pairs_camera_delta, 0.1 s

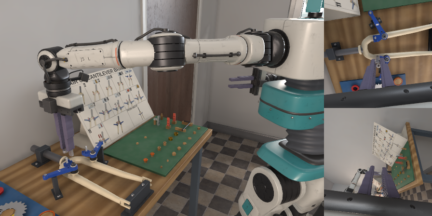R 334 -120 1162, -97 8 -22, -1 93 37, 22. L -286 112 734, -1 93 37, 87 19 -45, 13. Base. Camera 513, 1 -93 -37

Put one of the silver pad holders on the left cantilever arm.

R: position x=+0 y=+0 z=+0 | L: position x=+0 y=+10 z=+4 rotation rx=-0.1 ry=+0.1 rz=+0.2 grip=-13
